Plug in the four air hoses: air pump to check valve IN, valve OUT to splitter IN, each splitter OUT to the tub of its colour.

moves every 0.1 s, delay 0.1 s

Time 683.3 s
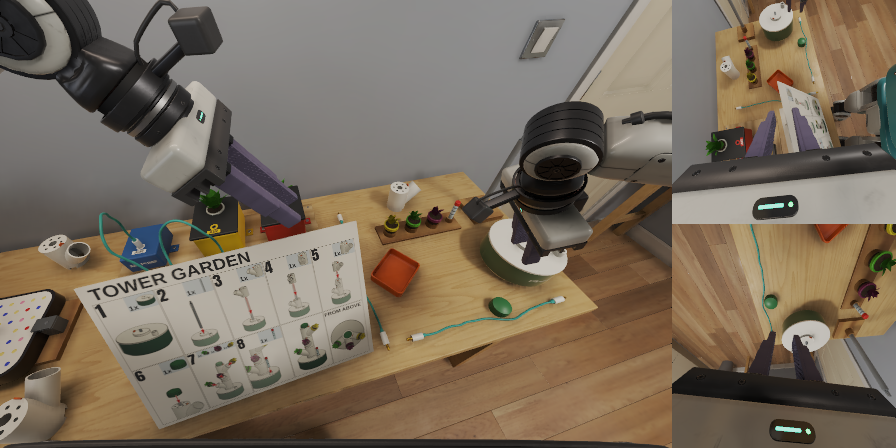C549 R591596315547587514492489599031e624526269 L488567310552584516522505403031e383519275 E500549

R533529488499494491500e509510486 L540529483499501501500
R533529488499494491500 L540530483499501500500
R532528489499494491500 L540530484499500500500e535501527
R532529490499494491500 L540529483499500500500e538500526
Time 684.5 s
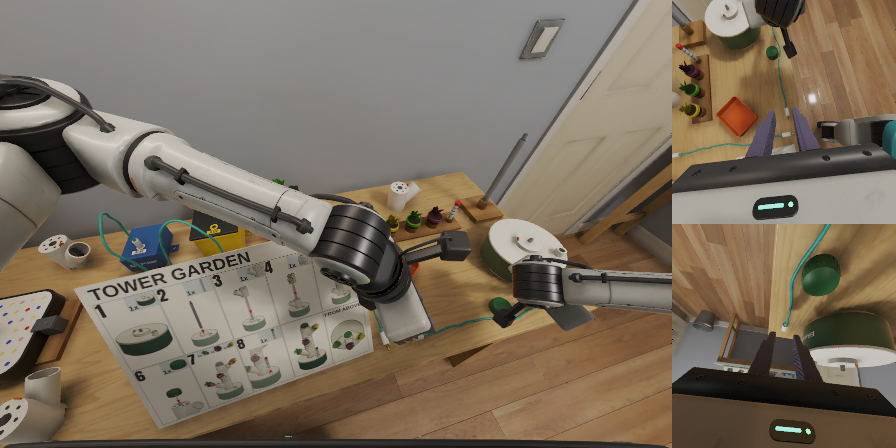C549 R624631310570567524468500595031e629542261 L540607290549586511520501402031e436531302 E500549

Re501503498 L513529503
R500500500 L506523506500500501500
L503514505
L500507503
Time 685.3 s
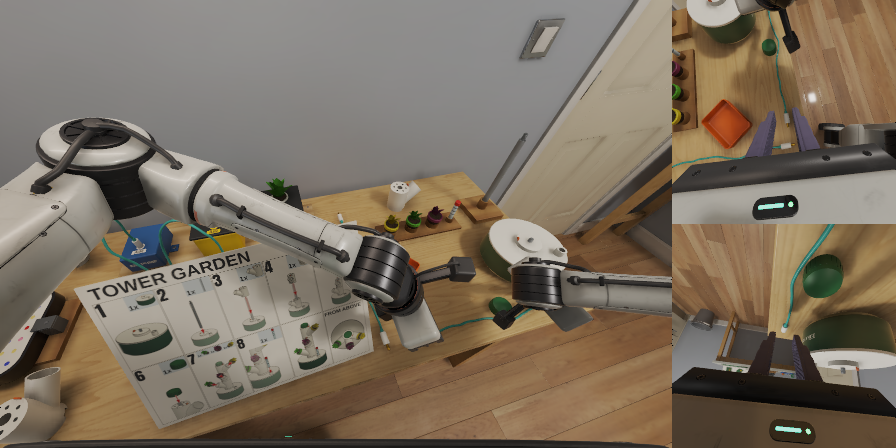C549 R625631310570567524468500595031e629543261 L544618292548587510520500402031e441538302 E500549

R506506503
R511510504
R515514505
R517517505
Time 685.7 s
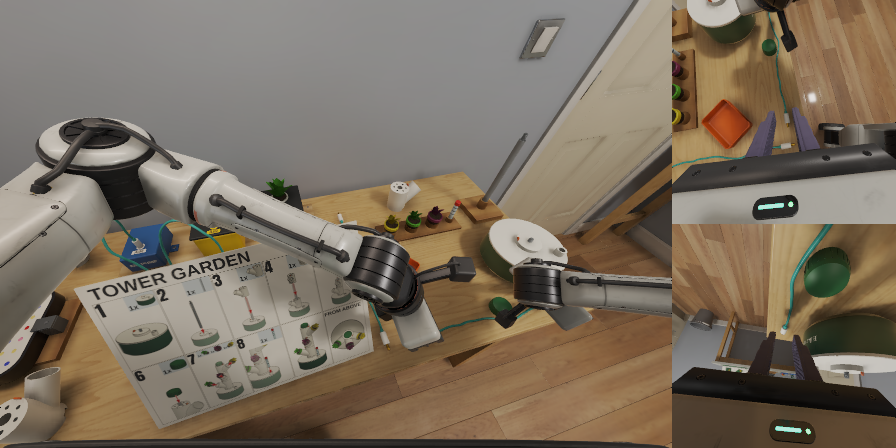C549 R629635312570567524468500595031e629544261 L544618292548587510520500402031e441538302 E500549

R517516506
R514513505
R510510503
R505505502e501503497
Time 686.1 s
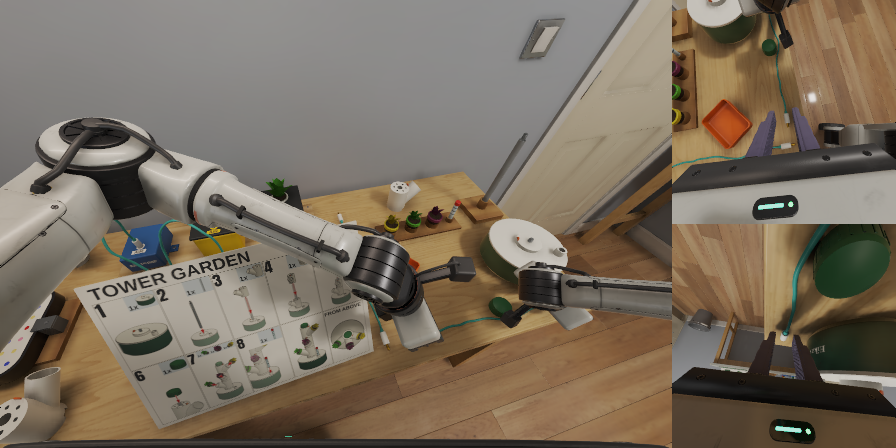C549 R635641314570567524468500595031e629545261 L544618292548587510520500402031e441538302 E500549

R502502501e501505496
R501501500
hold
hold
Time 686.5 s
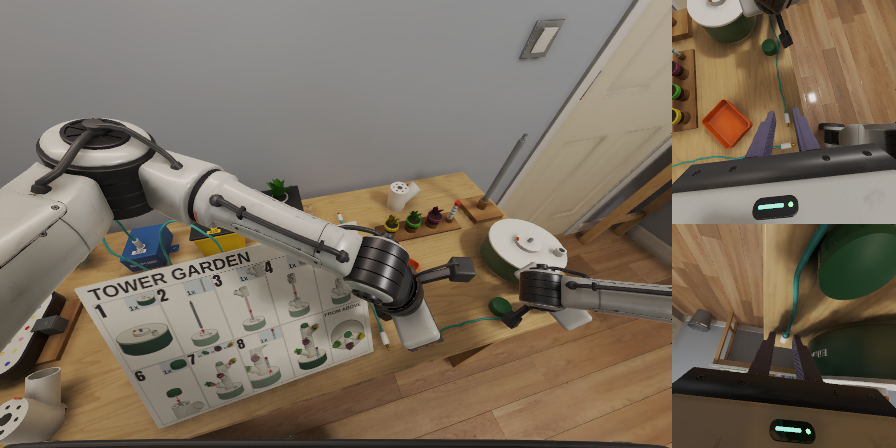C549 R636642315570567524468500595031e629547260 L544618292548587510520500402031e441538302 E500549

R500500500500500500469
hold
hold
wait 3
R500499500
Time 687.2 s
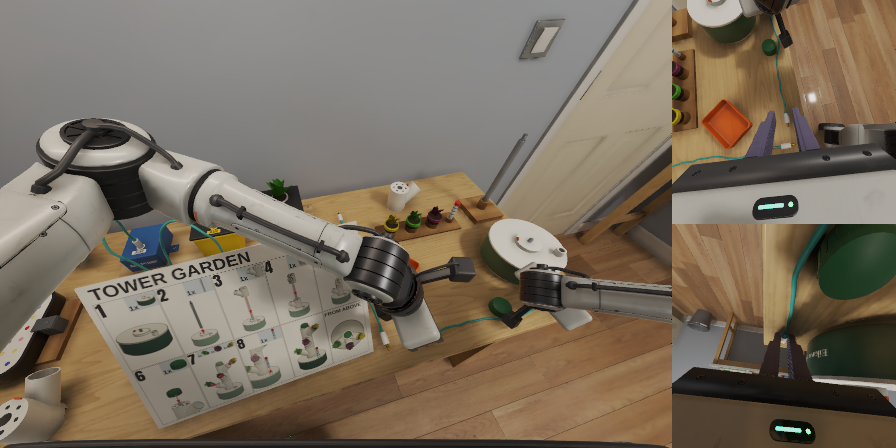C549 R636642315570567524468500595012e629547260 L544618292548587510520500402031e441538302 E500549

R500498500
R501496500500500501500
R502490499499501502500
R502481498499501502500
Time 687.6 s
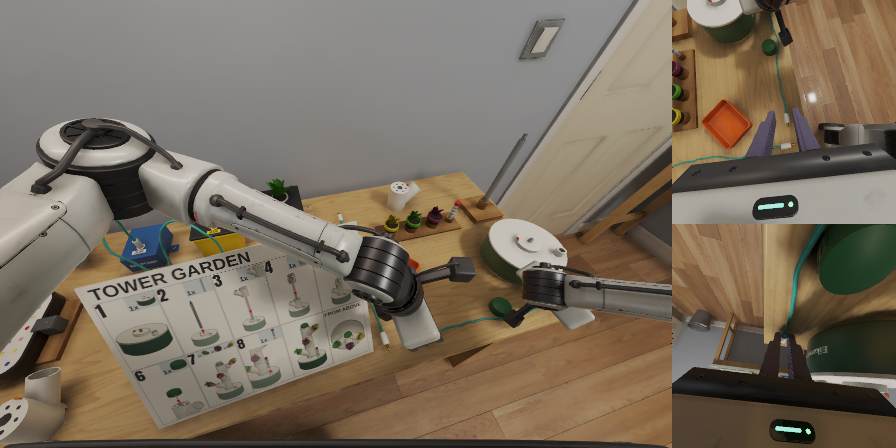C549 R636640314569568523468500595012e630545258 L544618292548587510520500402031e441538302 E500549

R502471497499502503500
R502463496499502505500
R499459495498503507500
R495457495497503508500
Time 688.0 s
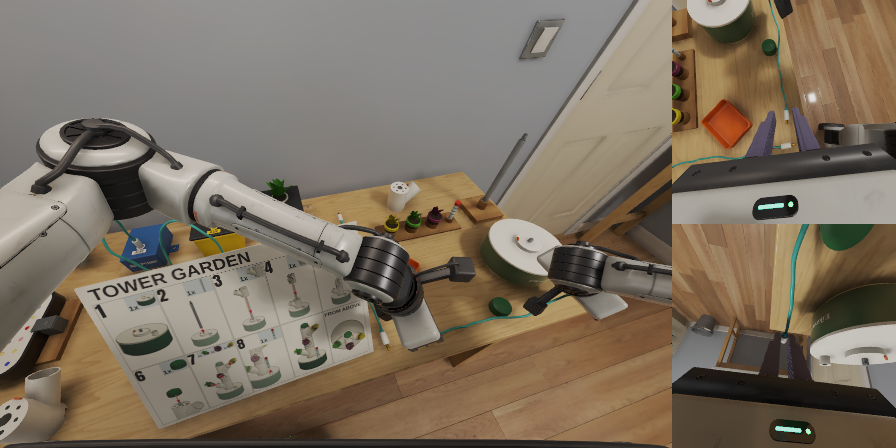C549 R637624313564574520471499596012e635539248 L544618292548587510520500402031e441538302 E500549

R490457494497503510500 L501501500
R486458494497503511500
R482459493496503512500 L501502500
R479459493496503514500 L501502501
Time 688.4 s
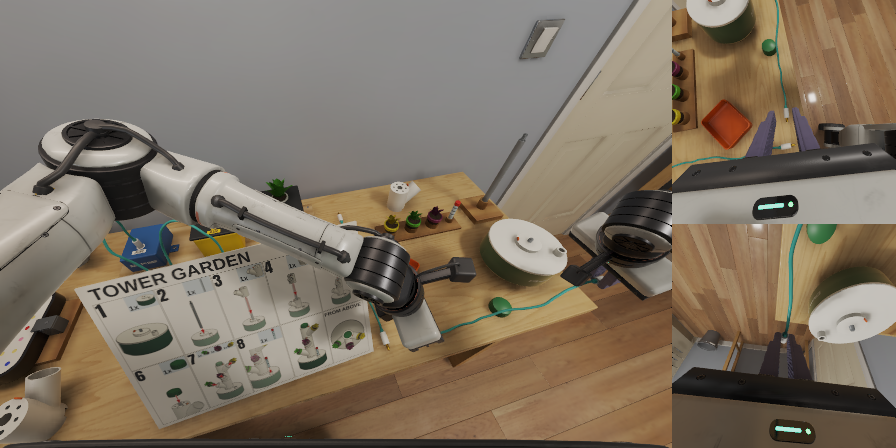C549 R631605310552584514475500597012e637535239 L544618292548587510520500402031e441538302 E500549

R477461493496503515500 L502503501
R475463492496503516500 L502503500
R473466492496503516500 L502503500
R471469492496503516500 L502503501
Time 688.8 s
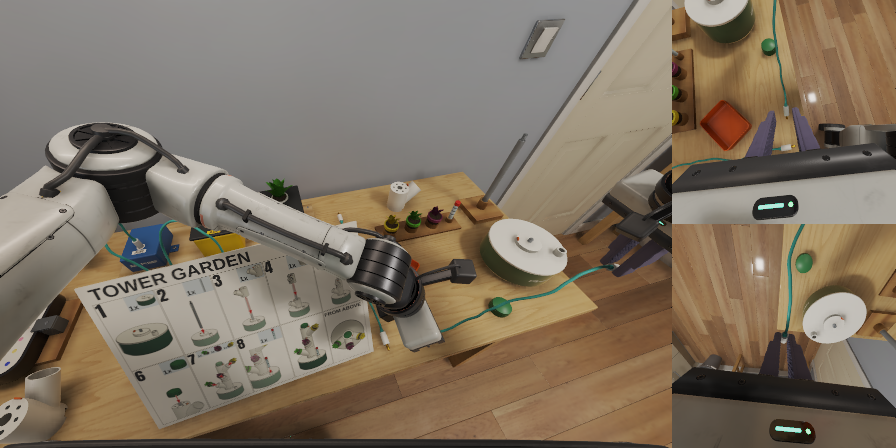C549 R620589306531595507479500598012e637533237 L545620292548587510520500402031e442539302 E500549

R471473492497503515500 L502503501
R472477493497503513500 L502503501
R473482494498503511500 L502503501
R473486495498502509500 L502503501
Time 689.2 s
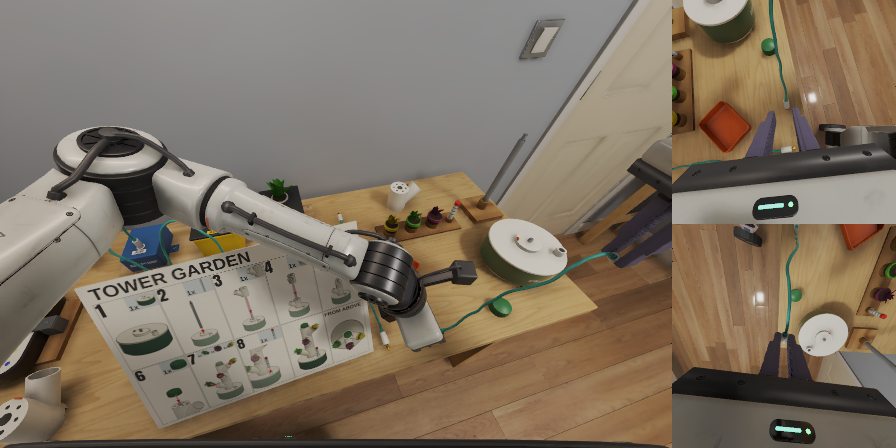C549 R607578303511599502483500599012e637531239 L546621293548587510520500402031e443540302 E500549

R473490495498501508500 L502503500
R475493495499501507500e498495504 L501503500
R481496496499501505500e499494502 L501503500
R487497498499501503500
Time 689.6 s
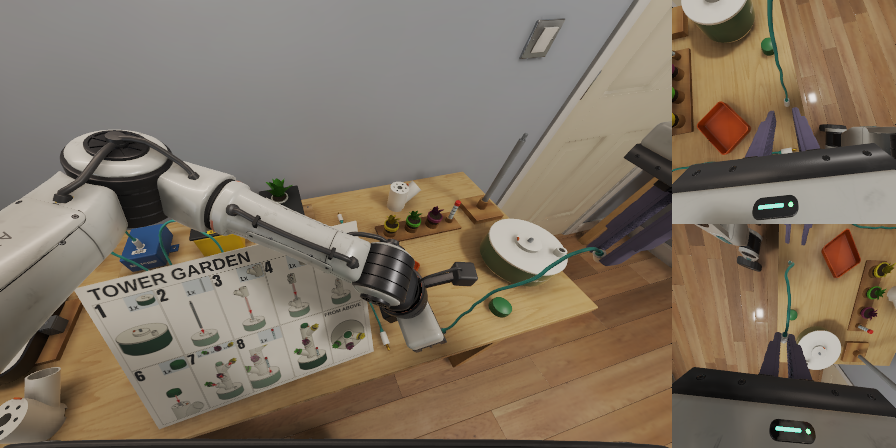C549 R597575301502600500485500599012e636529241 L547622293548587510520500402031e444541302 E500549

R492499499
R497500500500500501500
L500500500
hold
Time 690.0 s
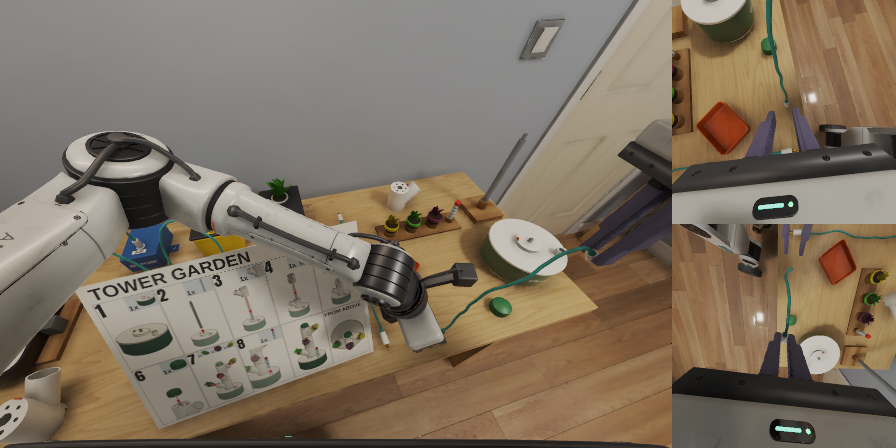C549 R595574301500600500485500599012e636528242 L547622293548587510520500402031e444541302 E500549

hold
L503503500500502501500
L506507500500504502500
L510513499499506503500
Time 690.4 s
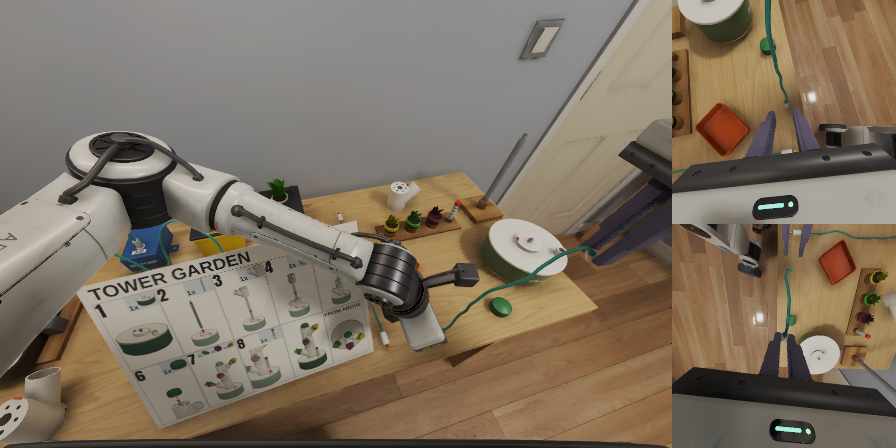C549 R595574301500600500485500599012e636528242 L548624293547588509517500402031e446542302 E500549

L513518499499507504500e522504497
L515522499500507504500
L515523500500506503500
L512521500500503502500
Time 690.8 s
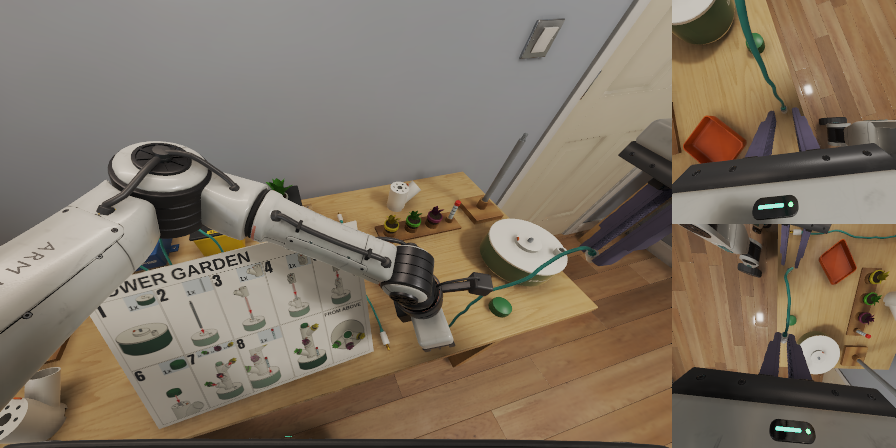C549 R595574301500600500485500599012e636528242 L554633293543590503507500400031e455545300 E500549

L508517501
L505512500
L504507500
L502503500
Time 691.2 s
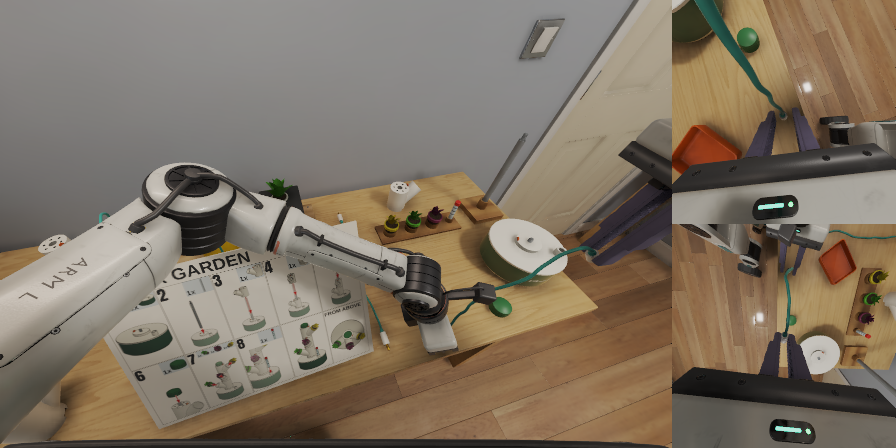C549 R595574301500600500485500599012e636528242 L557639293542591503507500400031e459549298 E500549

hold
hold
hold
L500500501500500500469
hold
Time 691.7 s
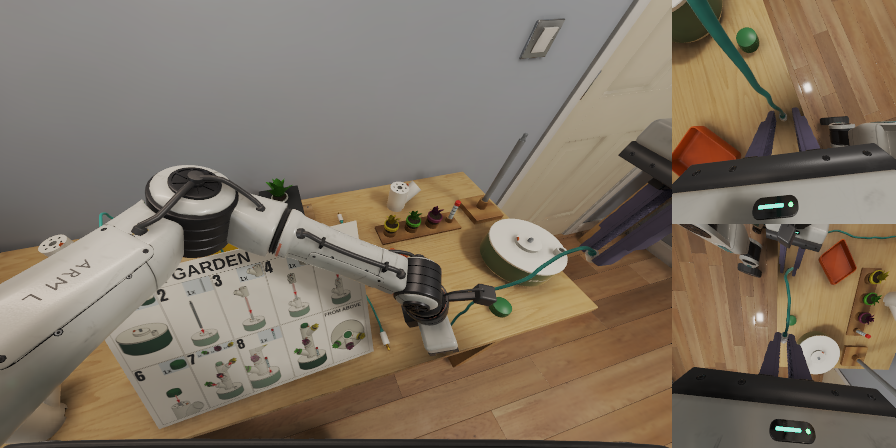C549 R595574301500600500485500599012e636528242 L557639293542591503507500400031e459550298 E500549

hold
hold
hold
hold
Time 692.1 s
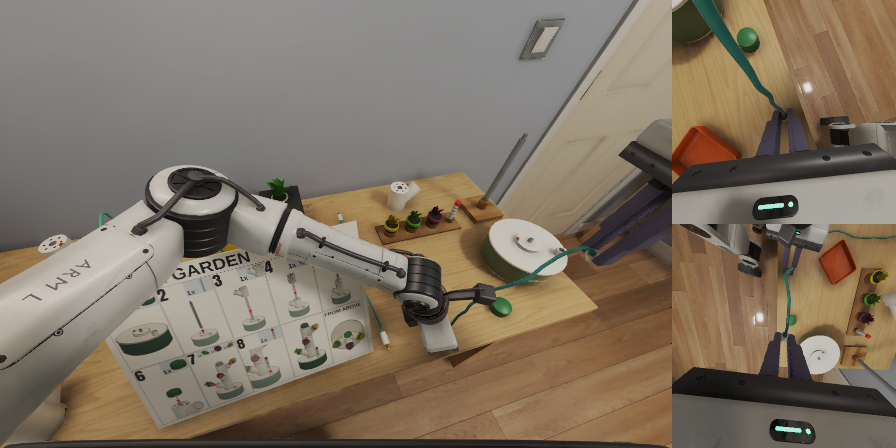C549 R595574301500600500485500599012e636528242 L557639293542591503507500400012e459550298 E500549

R498501501 L500497499
R495501502 L501491499
R490502504 L502482499
R484504506500500501500 L503471498500499500500e500480503
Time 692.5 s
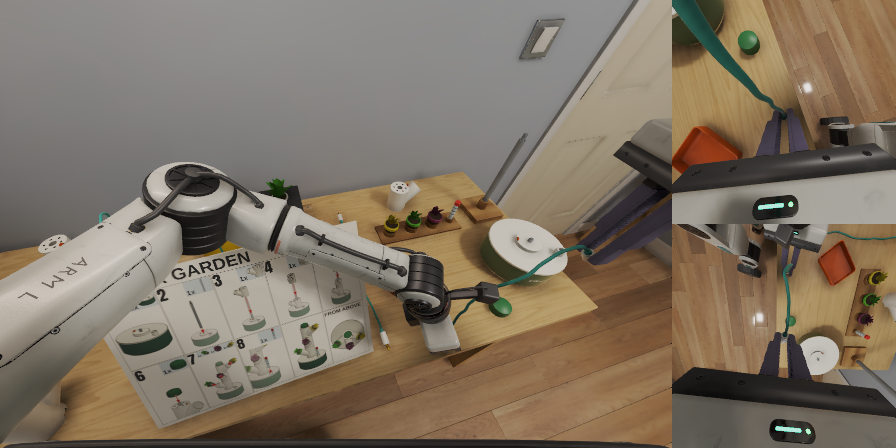C549 R593575302500600500485500599012e636528244 L558635293542591503507500400012e459547299 E500549

R478505509500500502500 L503461496500497500500e501474503
R473506511500500503500 L504452496500495500500e501472502
R470506512500499503500 L504448496500493500500e500470502
R470507512500499504500 L505447496500492500500e503468499
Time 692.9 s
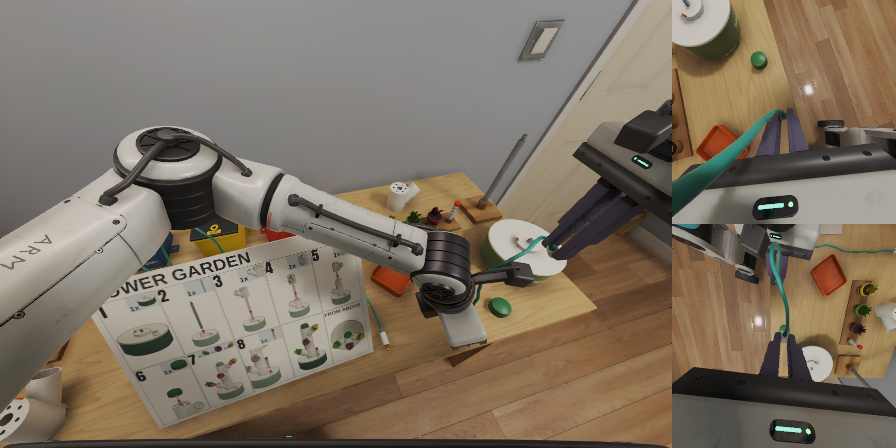C549 R581578306497600499485500599012e633526252 L559615291542590507514501401012e459536300 E500549

R470507512499500505500 L504448497500491500500e502470498
R470506512499500506500 L501449498500490500500e500470497
R469506512500499505500 L493454501500490499500
R469506512500499505500 L483462504500490499500
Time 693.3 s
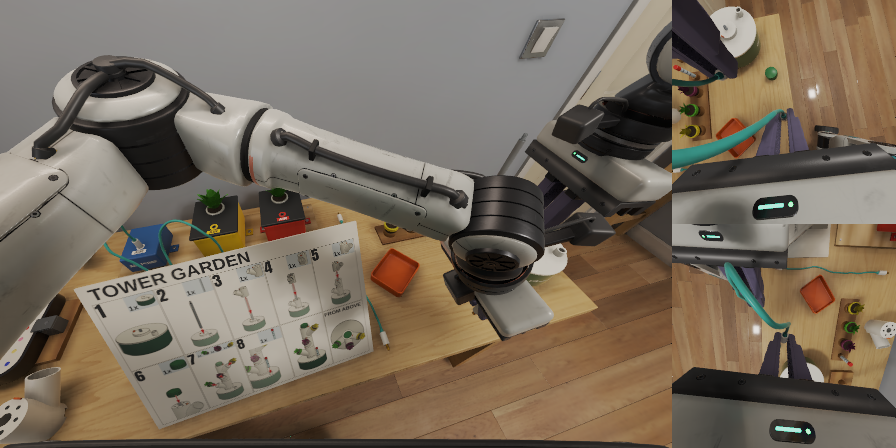C549 R568581311490599498484501599012e628525262 L559592290541590513529501404012e458522299 E500549

R469506512499500505500 L472471509500491500500
R469507512499500505500 L461479514500491500500
R469507512500500505500 L454483517500490500500e457486501
R469506513500500505500 L451485517500490500500e454487498
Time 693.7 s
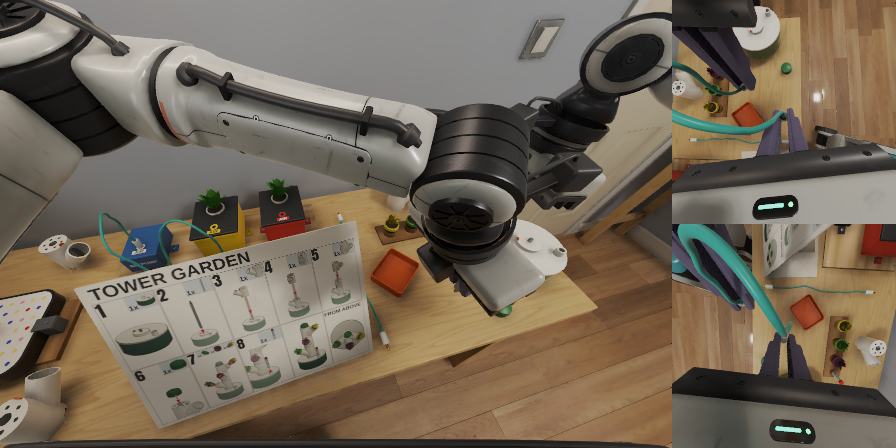C549 R554584316482598496483501599012e623525270 L543582296540590520543501410012e443515299 E500549

R470506512500499505500 L450486517501490500500e452491496
R470506512500499505500 L450487518501490500500e452493493
R470506512499500505500 L450487518500490500500e452493489
R469507512499500505500 L449487517500490501500
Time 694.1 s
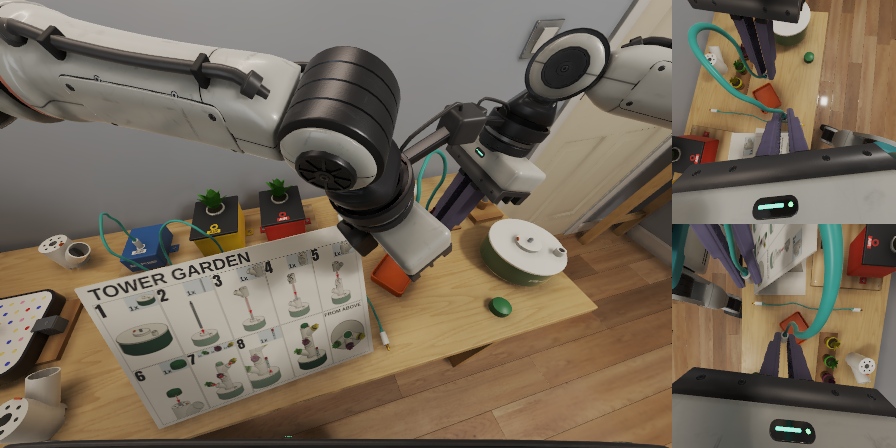C549 R541586322475597494483501598012e616526279 L521575303537589526556501417012e421511296 E500549

R476505509500499504500 L461490513500492501500
R489502504 L482496506
L497499502
hold
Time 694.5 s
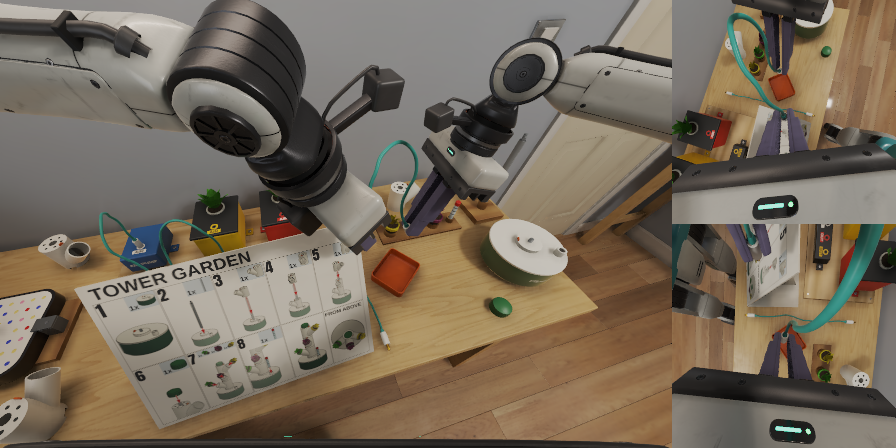C549 R534588324472596494482501598012e613527282 L510573307535589529562502421012e412511293 E500549

hold
hold
R487503505499500502500e492499507 L478494507500496499500
R474506510499500504500e484501514 L457488515500492499500
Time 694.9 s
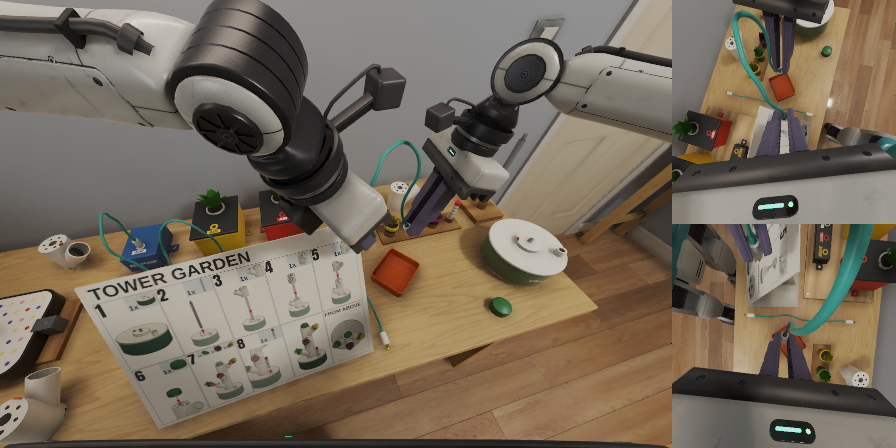C549 R532588325470595494482501598012e611527283 L507572308534589530563502423012e408511291 E500549

R468506511499500504500 L447486518500490499500
R468506510500500505500 L448487517500490500500
R469507508500500505500 L450486517501490501500
R468507507500499505500 L450486517501490501500
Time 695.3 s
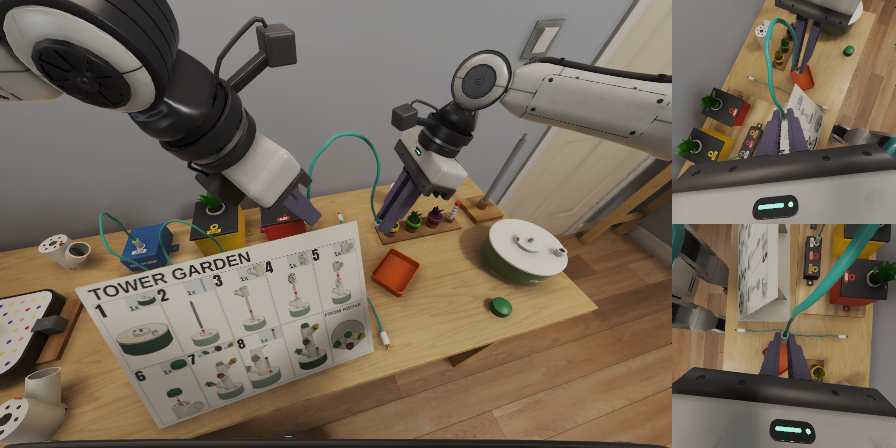C549 R518591329464593492481501598012e603530290 L484565315530588535574501433012e390513280 E500549

R467506507500499505500 L449486518500490500500e470503470
R468506506499500505500 L449486518500490500500
R468506506499500505500e481506510 L450486517500490500500
R468506506500500505500e481505509 L450486517501489500500
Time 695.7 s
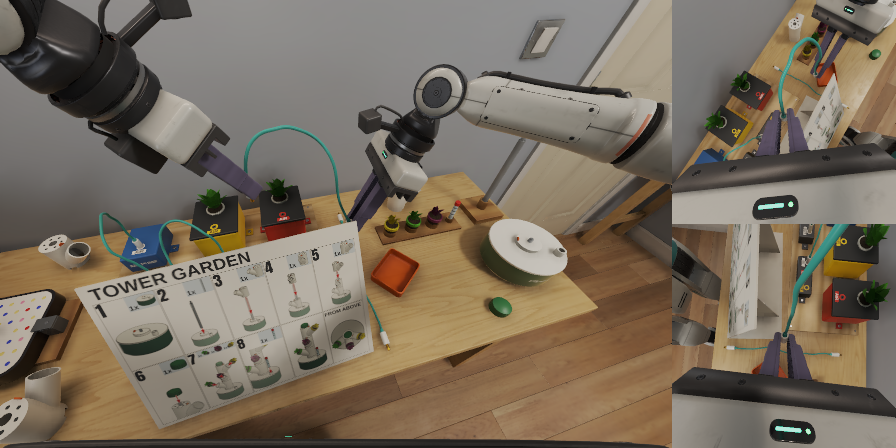C549 R504594332458590490480501598012e594534295 L462559323525588540583501445012e377516266 E500549

R468506506500500505500e479507510 L449486517501489500500
R468507506499500505500e480508508 L449486517500490500500
R468506507499499506500 L450486517500490500500
R468506507500499505500 L451489517501490501500
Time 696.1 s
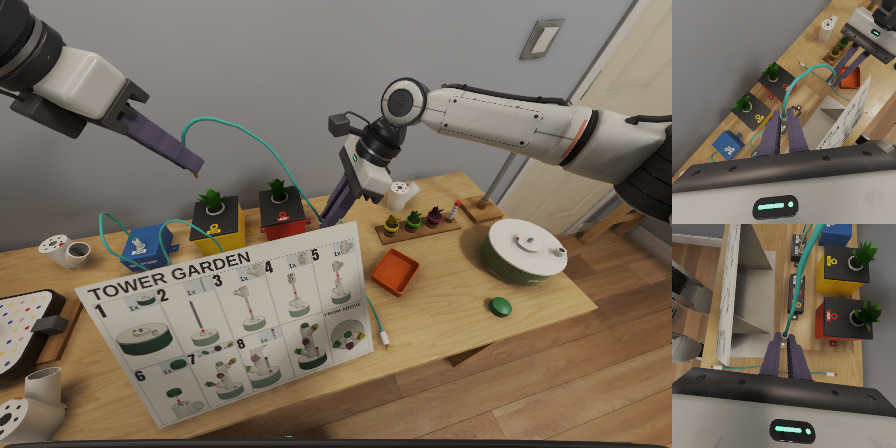C549 R490597335451586489479501598012e584537299 L439553330520588543591500459012e371519256 E500549

R468506506500500505500 L457497517501490501500
R468507506500500505500 L465507516501490500500
R469507506499500505500 L476522516501490500500
R470508506499500505500 L486535516501490500500
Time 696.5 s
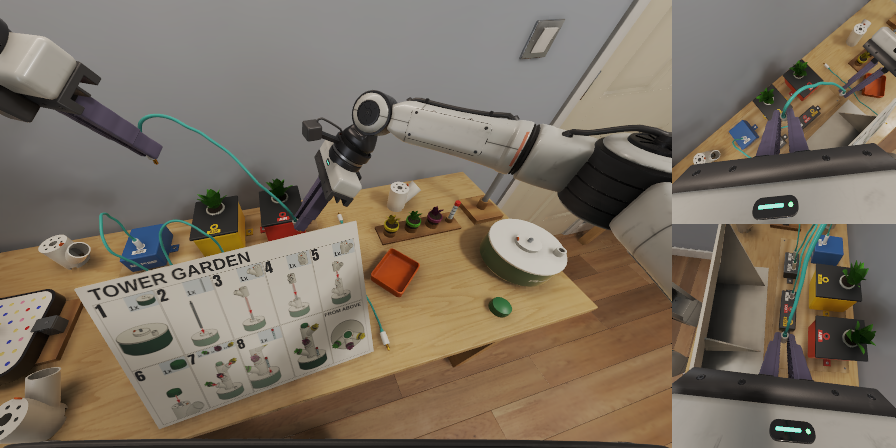C549 R476600337445583487479501598012e573542301 L424556337513588547596501473012e369523252 E500549

R473512504500500505500e480510502 L494544516501490500500
R476516502500500505500 L498549515501490500500e501508505
R480521500499500505500 L499551514501490499500e503508508
R484525499499499505500 L499552514501490499500e503509509
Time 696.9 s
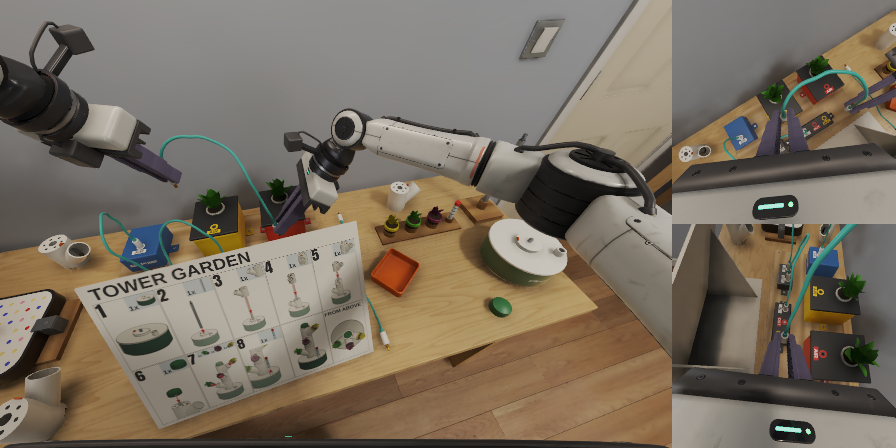C549 R465607338439578486478501598012e565548302 L422577344505587549599501488012e369527255 E500549

R486527498500500504500 L499552515500491499500
R487528497500500503500 L500550515500493500500
R489525498500500503500 L500545512501496500500
R491522498 L500538510501497500500
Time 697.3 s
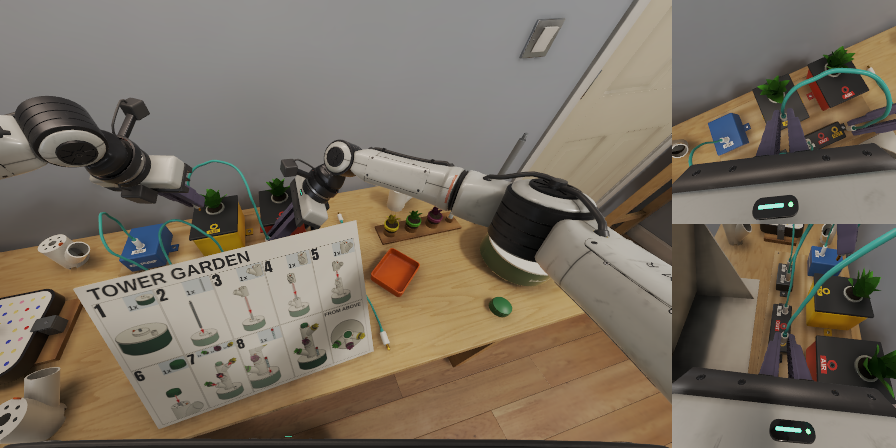C549 R459618337435575485477500597012e560557300 L421599350501587549600500498012e371532261 E500549

R493515498 L499527507
R496510499 L500517505
R499505500 L500508503
hold
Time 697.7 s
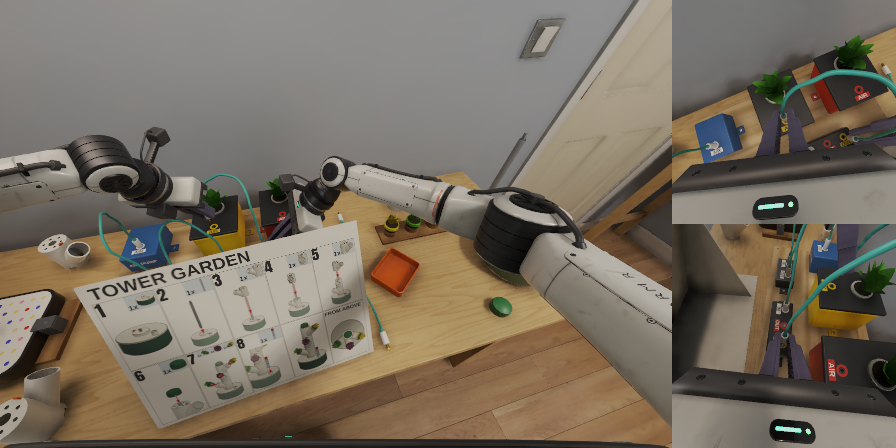C549 R457623336435574485478500597012e558560299 L421608353500587550600500500012e373535263 E500549

hold
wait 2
R500502500 L500502499
R499504500 L500504499
R499506500499500500500 L500507499
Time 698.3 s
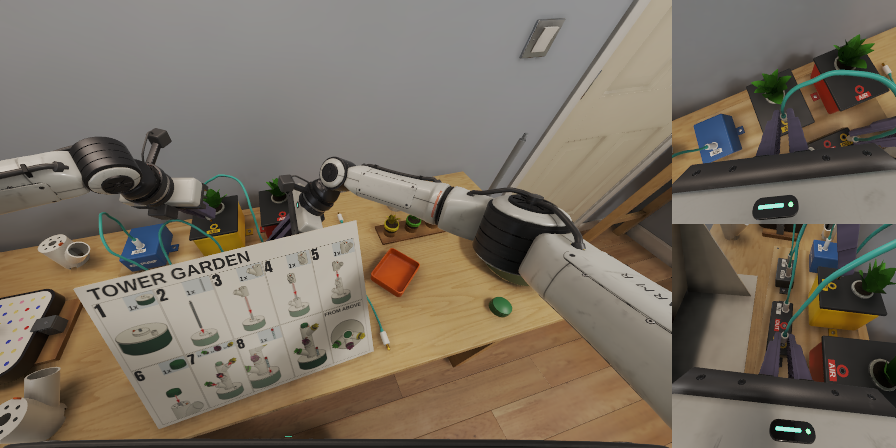C549 R457624337435574485478500597012e557560299 L421608352500587550600500500012e373535263 E500549

R499508501 L500508499
R499508500499500500500 L500508499499500500500
R500508500 L501508499
R500508500 L500508500
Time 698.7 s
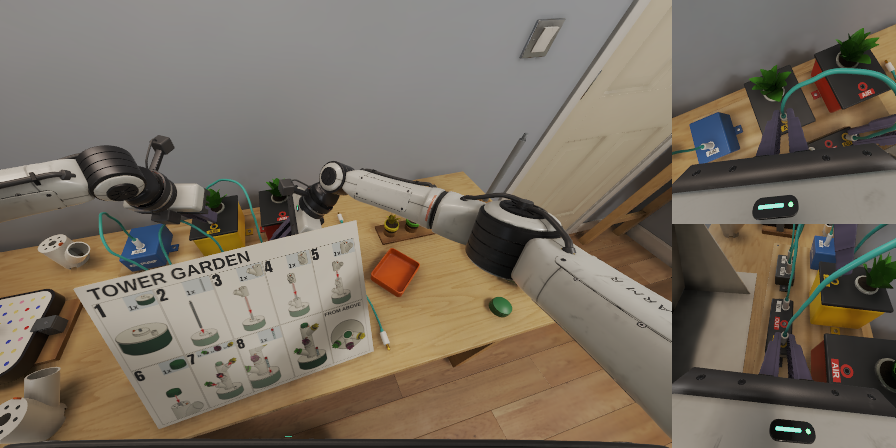C549 R457627337435574484478502597012e555562298 L421612352500587549600500500012e373536264 E500549

R501508500 L499508500
R501508500500500499500 L499508499
R501509500 L499509499
hold
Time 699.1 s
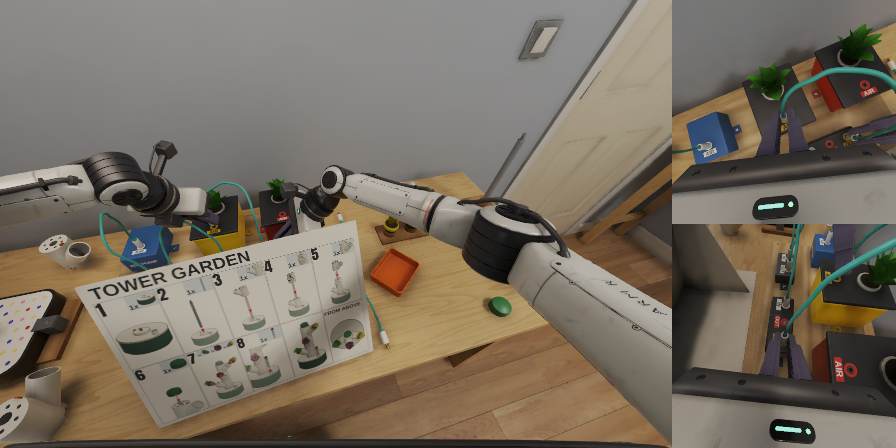C549 R457629337434574484478501597012e554563298 L421613352500587550600500500012e373537264 E500549

L500507499
L500506499498500500500
hold
hold
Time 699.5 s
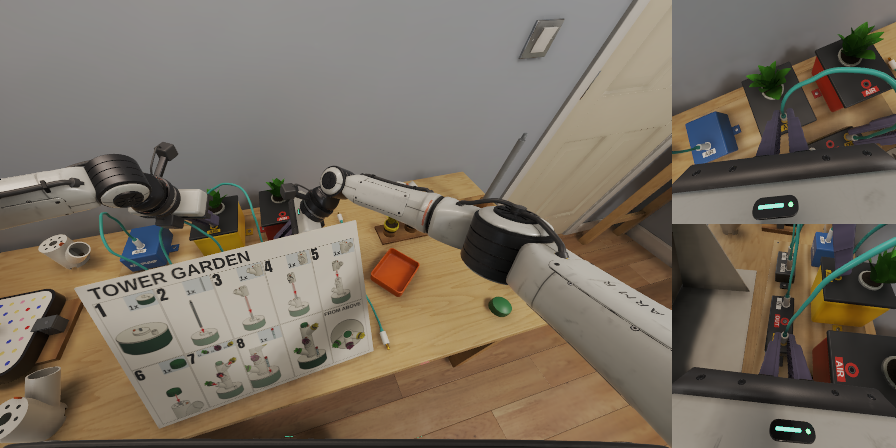C549 R457629337434574484478501597012e554563298 L421614352500587549600500500012e373537264 E500549

R501509500500499498500 L499509499498500499500
R502513500501499497500 L499513498497500499500
R503519500501500495500e494499499 L498520496496500500500
R505525500500500494500 L497526495495499500500
